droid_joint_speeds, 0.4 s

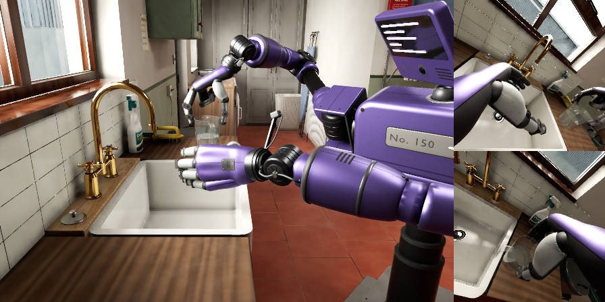R joints 70 135 -38 127 95 -77 58, 380 -815 1069, 1 2 -100, 61 -79 -1, 109, tips 26 14 218, 42 149 219, 11 149 219, -18 75 98, -39 73 89. L joints 99 -7 -86 75 101 -17 65, 627 -523 1030, -55 -79 -29, -82 57 0, 150, tips 26 7 218, 37 -169 220, 7 -170 219, -22 -171 213, -48 -171 185. Torso joints 252. Camera 1335 261 1383, -67 -67 -31, -71 71 0

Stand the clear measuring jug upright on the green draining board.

[0.30, 0.01, -0.27, -0.03, -0.10, -0.04, -0.21, 0.44, 0.000, 0.000, 0.000, 0.000, 0.000, 0.000, 0.000, 0.000, 0.000, 0.000, 0.000, 0.000, 0.000, 0.000, 0.000, -0.01, 0.00, 0.00, 0.00, 0.00, 0.00, -0.01, 0.11, 0.000, 0.000, 0.000, 0.000, 0.000, 0.000, 0.000, 0.000, 0.000, 0.000, 0.000, 0.000, 0.000, 0.000, 0.000, 0.005]
